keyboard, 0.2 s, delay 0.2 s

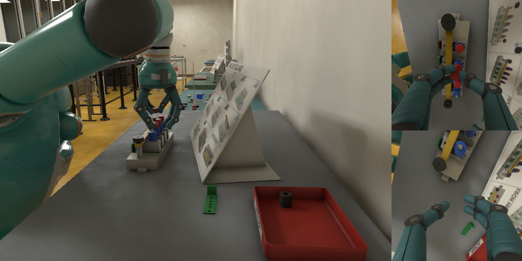R -92 179 724, -3 100 4, 90 1 44, 26, tips 0 -22 145, 12 21 147, -12 21 147. L -124 182 917, 1 100 0, 100 -1 -9, 6, tips 0 12 145, 12 -10 146, -12 -13 147. Base. Camera 317, 0 27 96, 100 2 0

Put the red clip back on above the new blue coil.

R> d3 s9 k1 e14 L> a1 f9 s26 x6 thumb 0 -2 -2 index 0 3 -2 middle 0 2 -1
